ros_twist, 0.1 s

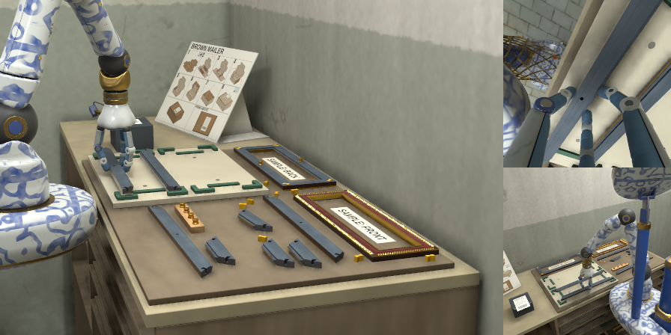R 311 233 61, 0 4 -100, 100 0 0, 40, tips 0 -28 153, 25 14 152, -25 14 152. Base. Camera 27 -1766 554, 29 92 -25, 95 -30 0

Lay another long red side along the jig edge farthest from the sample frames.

twist: {linear: {x: -0.004, y: -0.005, z: -0.006}, angular: {x: 0.00, y: 0.00, z: 0.00}}
gripper: {position: 0.026}
thumb: {thumb_x: 0.000, thumb_y: 0.000, thumb_z: 0.000}
index: {index_x: 0.000, index_y: 0.000, index_z: 0.000}
middle: {middle_x: 0.000, middle_y: 0.000, middle_z: 0.000}
cmd_vel: {linear: {x: 0.000, y: 0.000}, angular: {z: 0.00}}
